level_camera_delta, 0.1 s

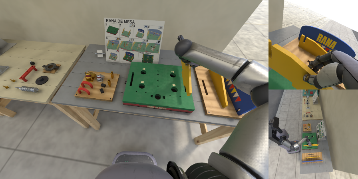R 310 406 460, 7 89 45, 99 0 -14, 7, tips 13 30 105, 20 50 106, 5 49 106, -9 36 47. Base. Camera 527, 0 82 58, 100 0 0

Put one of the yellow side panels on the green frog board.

R427494508498500501493t501515495i499494498m500491496r500500501 B500500500
